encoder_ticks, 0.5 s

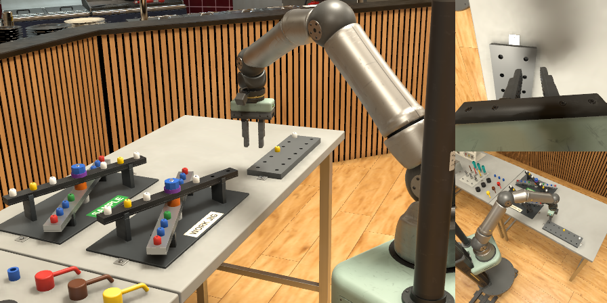R joints -9 37 -16 81 11 63 44, 633 -9 886, 0 0 -100, 79 61 0, 30. Torso joints 409. Base. Camera -646 965 1422, 78 -54 -33, -58 -81 -4
1942,2474,1867,2969,2171,2769,2546,30,409,0,0,2048

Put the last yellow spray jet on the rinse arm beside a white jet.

2074,2595,1872,2781,2187,2834,2445,30,409,0,0,2048
